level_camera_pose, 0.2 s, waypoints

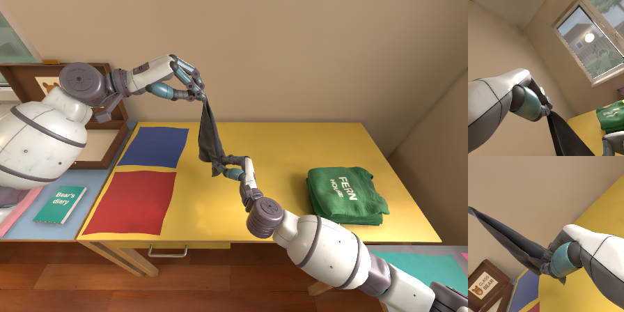R -51 524 442, -85 19 50, 50 -1 86, 0, tips 21 47 154, 30 65 156, 6 62 155. L -96 280 476, 73 64 24, -61 77 -20, 0, tips 18 -54 152, 31 -62 155, 5 -60 153. Base. Head 0 48. Camera 1422, 0 74 67, 100 0 0
R487631360415519550550499586000t500500500i500500500m500500500 L476570369573564524439577480000t500500500i500500500m500500500 B500500500 E500500

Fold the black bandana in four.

Rt501516494i499489496m500494497 Lt507468485i497524489m502509495 E501500
